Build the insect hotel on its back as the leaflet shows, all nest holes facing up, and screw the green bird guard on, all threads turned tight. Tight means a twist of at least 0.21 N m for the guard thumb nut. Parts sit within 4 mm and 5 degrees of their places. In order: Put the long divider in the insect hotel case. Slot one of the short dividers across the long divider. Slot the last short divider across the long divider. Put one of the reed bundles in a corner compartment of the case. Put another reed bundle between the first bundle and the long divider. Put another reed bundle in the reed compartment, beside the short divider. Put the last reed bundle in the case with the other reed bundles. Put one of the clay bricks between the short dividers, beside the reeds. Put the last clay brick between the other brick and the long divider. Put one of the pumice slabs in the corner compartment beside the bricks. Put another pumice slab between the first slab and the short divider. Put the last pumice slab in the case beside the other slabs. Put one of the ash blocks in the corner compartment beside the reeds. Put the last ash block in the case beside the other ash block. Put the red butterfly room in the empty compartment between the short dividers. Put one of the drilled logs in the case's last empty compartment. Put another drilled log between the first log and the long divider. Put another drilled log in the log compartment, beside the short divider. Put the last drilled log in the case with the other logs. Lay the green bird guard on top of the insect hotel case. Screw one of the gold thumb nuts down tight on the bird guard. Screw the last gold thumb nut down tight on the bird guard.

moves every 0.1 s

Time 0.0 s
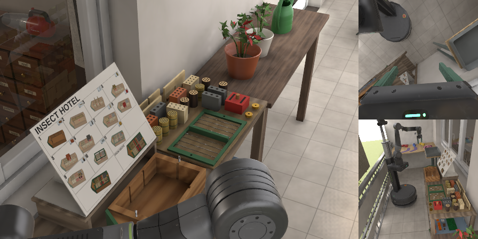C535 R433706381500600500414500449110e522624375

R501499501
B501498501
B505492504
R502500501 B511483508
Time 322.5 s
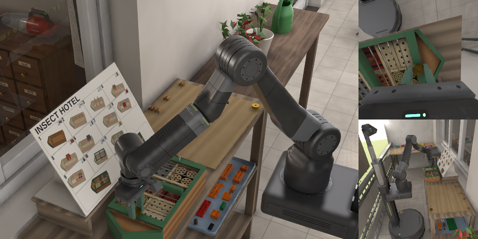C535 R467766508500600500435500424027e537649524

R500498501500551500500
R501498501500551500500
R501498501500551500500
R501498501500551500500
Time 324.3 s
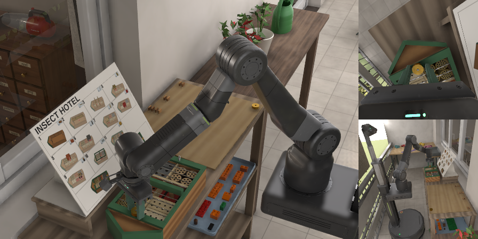C535 R467766508500600500436500577037e538649525

R502499500500496500500
R502499500500476500500
R501499500500456500500
R501500500500447500500
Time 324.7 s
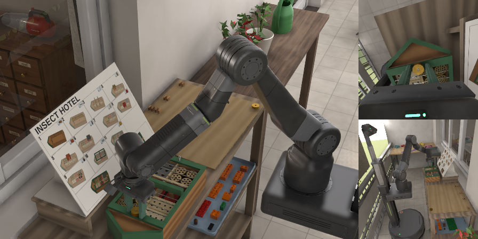C535 R467766508500600500413500550037e538649525

R501499501500446500500
R501499501500445500500
R501499500500445500500
R501499500500445500500
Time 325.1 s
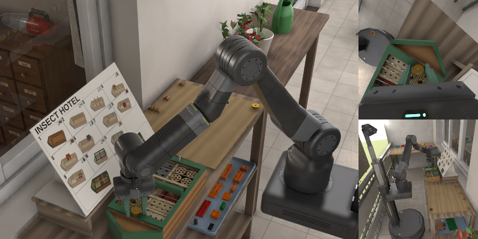C535 R467766508500600500402500479037e538649524

R501499501500445500500
R501499501500446500500
R501499500500446500500
R501499500500445500500
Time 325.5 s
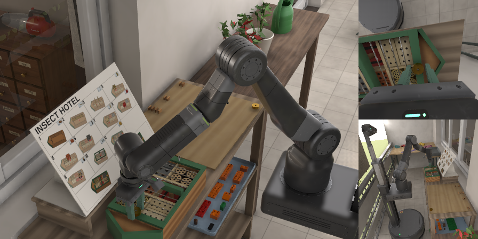C535 R467766508500600500459500409037e537649524

R502499501500445500500
R502499501500445500500
R501499501500445500500
R501499500500446500500
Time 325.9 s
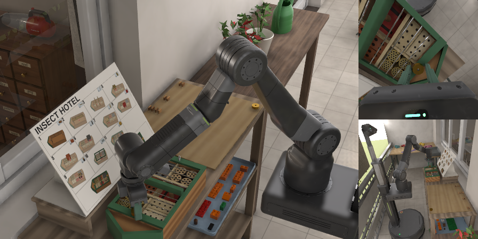C535 R467766508500600500541500409037e538649524

R501499500500446500500
R501499500500445500500
R501499501500445500500
R501499501500445500500
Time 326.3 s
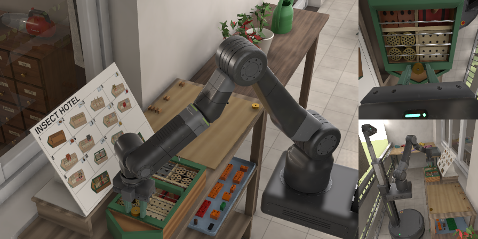C535 R467766508500600500595500469037e538649524

R501499501500445500500
R501499500500446500500
R501499500500449500500
R501499501500463500500
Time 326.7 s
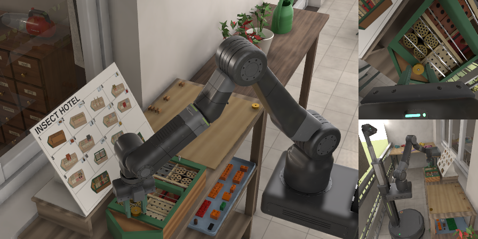C535 R467766508500600501592499540037e537649524

R501499501500479500500
R501499501500491500500
hold
hold
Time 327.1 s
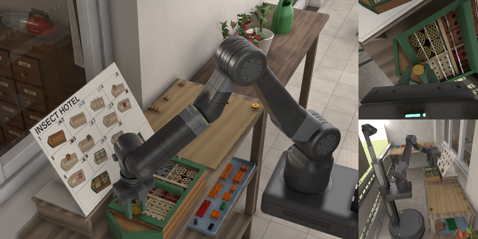C535 R467766508501600501576499564037e537649524

R501499500499500501492
hold
R502499501500500500500
hold
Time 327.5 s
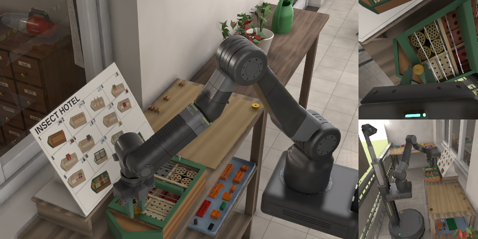C535 R467766508500600500576500565029e538649524

R501500500500500500492
hold
R501499500500504500500
R501499500500523500500
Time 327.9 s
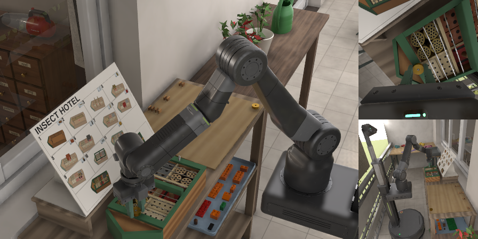C535 R467766508500600500578500563027e538649524

R501499500500543500492
R501499500500552500500
R501499500500553500500
R501499500500553500500
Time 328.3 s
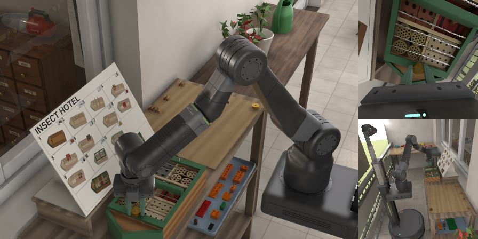C535 R467766508500600500600500495027e538649524

R501499500500554500500
R501499500500554500500
R501499500500554500500
R501499500500554500500
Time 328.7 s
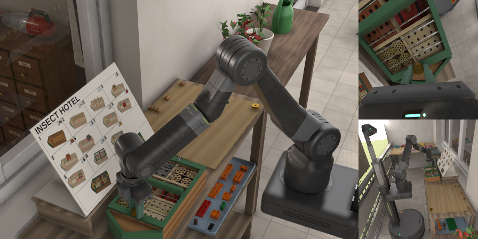C535 R467766508500600500565500424027e538649524

R501499500500554500500
R501499500500553500500
R501499500500553500500
R501499500500554500500
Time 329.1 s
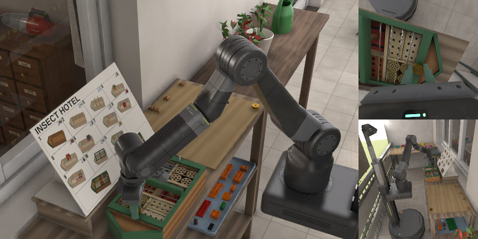C535 R467766508500600500478500402027e538649524

R501499500500554500500
R501499500500554500500
R501499500500554500500
R501499500500554500500
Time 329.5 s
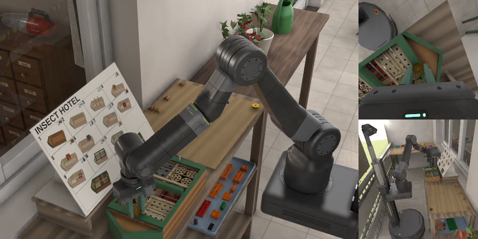C535 R467766508500600500419500441027e538649524

R501499500500554500500
R501499501500554500500
R501499501500551500500
R501499501500533500500
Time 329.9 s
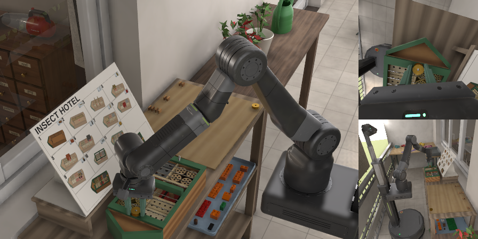C535 R467766508500600500401500514029e538649524

R501499501500513500492
hold
hold
hold
hold
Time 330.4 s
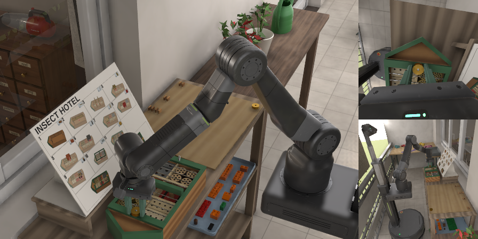C535 R467766508501600500403501525029e537649524

hold
R501499501500501501510
R501499501500501501508
R501499500
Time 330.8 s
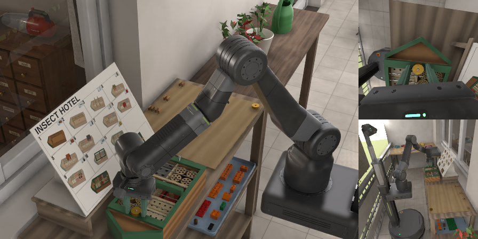C535 R467766508500600500403500526039e538649525

hold
hold
hold
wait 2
R503487503500499500500
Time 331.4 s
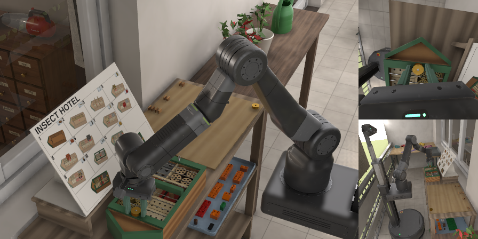C535 R467766508500600500403500526037e538649524

R506475508500496500507
R515479522500490500500
R524490535500485500500
R527496541500482500500
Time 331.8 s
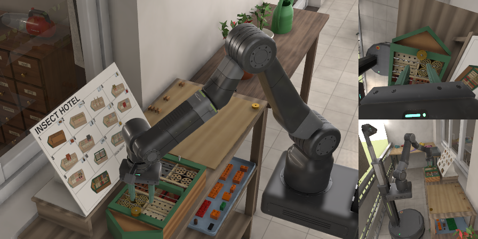C535 R473759517500600500401500512044e545642531

R527498542500481500500
R527500542500481499500
R528500542500481499500
R528499541500481500500
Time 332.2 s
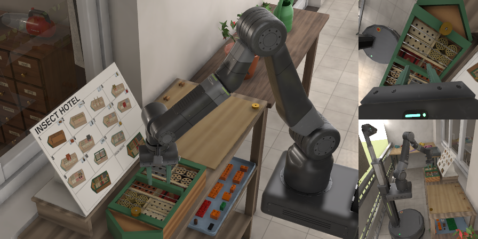C535 R485759535500600499401500483044e552636540

R528499541501481500500
R527499542501481500500
R527499542500481500500
R528499542500481500500
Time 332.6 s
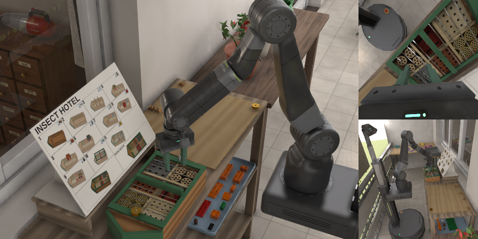C535 R497758553500600499411500455044e559631548

R527499542501481500500
R527500542501482500500
R527500541500482500500
R527499541500481500500
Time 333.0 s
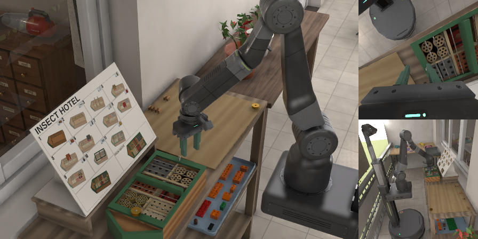C535 R509758571500600499427499432044e566628556

R527499542501481500500
R527500542501481500500
R527500542501481499500
R527500542501481499500
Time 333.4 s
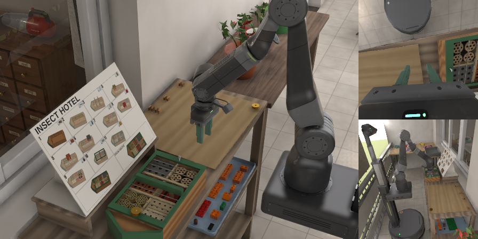C535 R521758590500600499450499414044e571627563

R527499541501481500500
R527499541501481500500
R527499542501481500500
R527500542501481499500
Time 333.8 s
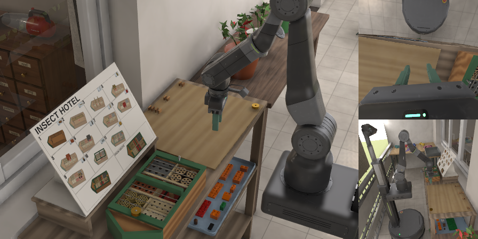C535 R533758608500600499477499403044e574626570

R527500542501481499500
R526500542501481500500
R526499542501481500500
R526499542501481499500
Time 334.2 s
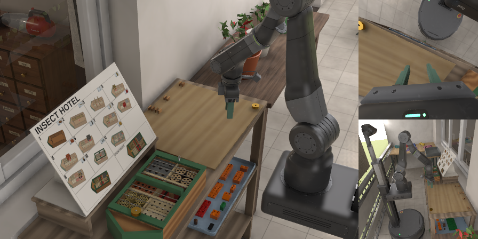C535 R545758626500600499506499400044e576627578

R527500542501481499500
R527500542501481500500
R526500541501482500500
R526499541501482499500
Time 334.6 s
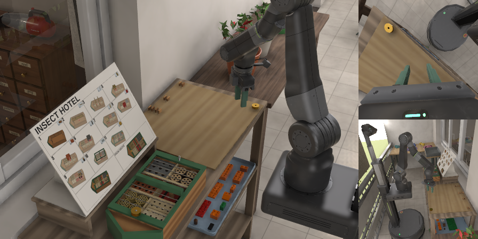C535 R557758644500600500534500406044e578630588

R526499542500481499500
R526500542500481500500
R526501541501481500500
R526505539501482499500
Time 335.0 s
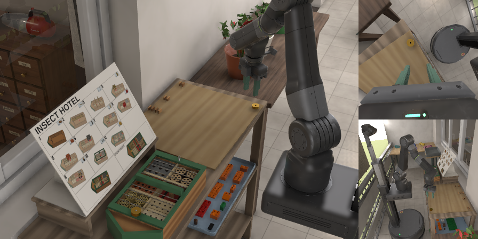C535 R569759663500600499560500420044e581633600

R523512536501483499500
R515525523501489500500
R507536509501496500500
R501535501
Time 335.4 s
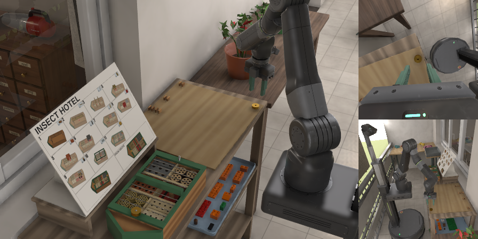C535 R576767674500600500572500431044e581641613

R500527499
R500514499500500500500
hold
hold
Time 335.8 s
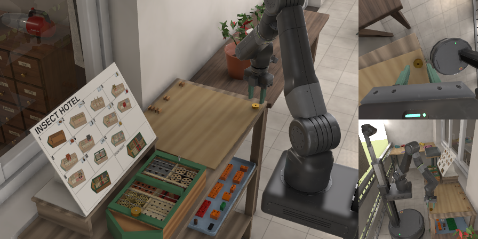C535 R576777674500600500572500431044e579644618

hold
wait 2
R499499497
hold
hold
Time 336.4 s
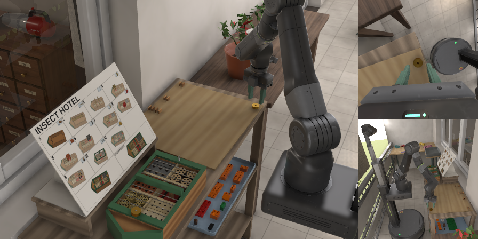C535 R575777673500600500572500431044e579644617

hold
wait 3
R501506499
R501513500
R501515500500501500500
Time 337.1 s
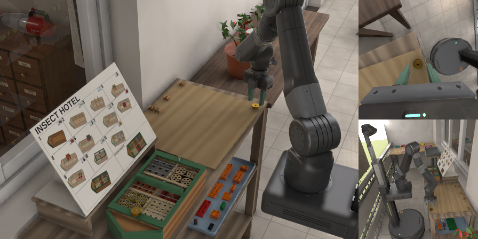C535 R576780674500600500572500431044e578646619

R500512500
R500511499
R500509499
hold
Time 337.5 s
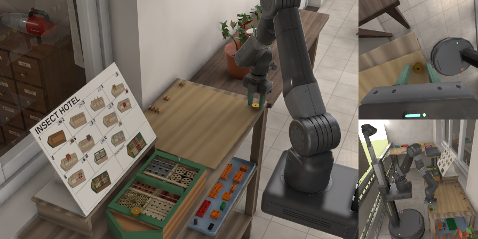C535 R575784674500600500572499430044e577649623

R501501499
R501500498501500500460
R500499498501500500460
R500499499500500500460
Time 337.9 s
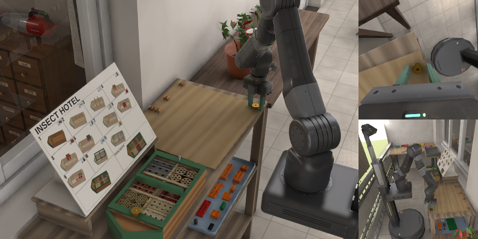C535 R576785674500600500572500430044e577649623

hold
R500499499500500500472
R500499499
hold
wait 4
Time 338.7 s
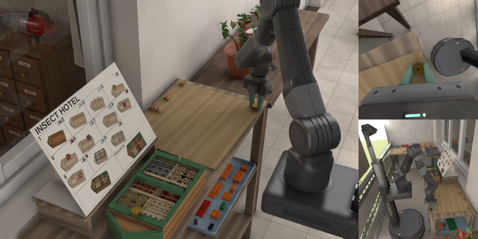C535 R576785674500600500572500430027e577649623

R500487499
R500473499
R500460499
R500452498
